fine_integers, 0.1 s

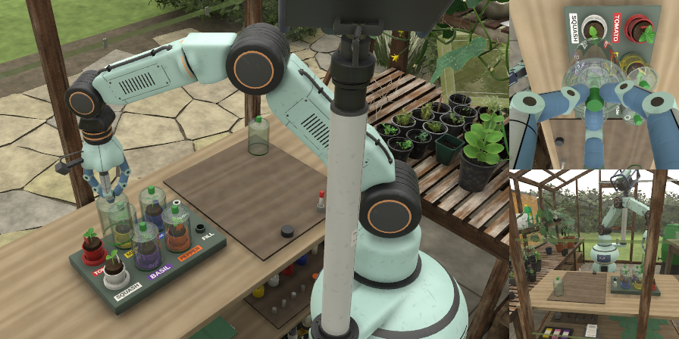R 474 351 300, -1 -1 -100, 86 -50 0, 13, tips 0 -14 146, 13 7 146, -13 7 146. Base. Camera -423 753 1076, 58 -55 -60, -68 -73 1
47390,35059,29974,27227,15652,-136,1271,0,-1359,14586,1251,726,14562,-1303,744,14558,0,0,0

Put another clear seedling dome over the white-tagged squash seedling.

47326,37066,28374,27266,15672,-43,54,0,-469,14155,116,101,13947,-154,91,13942,-1,0,0
